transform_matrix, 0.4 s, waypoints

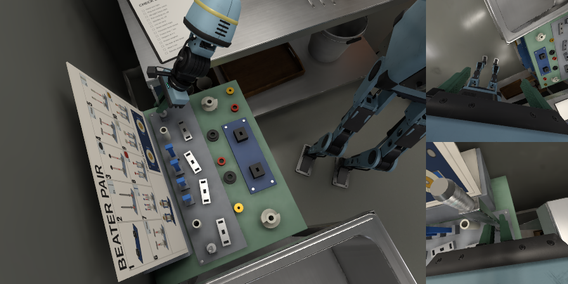R 316 -785 868, 41 -47 -78, -75 -66 0, 12. L 361 -61 1255, 0 0 -100, 0 -100 0, 110. Base. Camera 622 -481 1629, -31 -13 -94, -34 94 -1
right matrix: 0.515 -0.754 0.409 0.316 -0.590 -0.657 -0.469 -0.785 0.622 0.000 -0.783 0.868; gripper: 0.012
left matrix: 1.000 -0.001 -0.001 0.361 -0.001 -1.000 0.004 -0.061 -0.001 -0.004 -1.000 1.255; gripper: 0.110
base: 0.000 0.000 0.000

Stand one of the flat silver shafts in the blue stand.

right matrix: 0.516 -0.754 0.406 0.315 -0.589 -0.656 -0.471 -0.785 0.622 0.004 -0.783 0.892; gripper: 0.000
left matrix: 1.000 -0.001 -0.001 0.360 -0.001 -1.000 0.004 -0.061 -0.001 -0.004 -1.000 1.255
